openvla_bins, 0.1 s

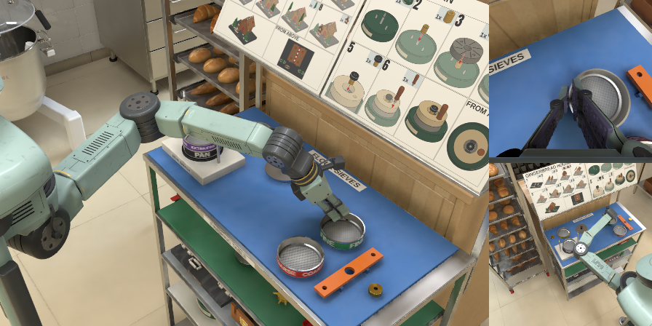R 218 110 1323, 56 57 59, 18 62 -76, 5. Camera 962, 0 -78 -63

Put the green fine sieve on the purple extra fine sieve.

127 124 126 128 127 127 0
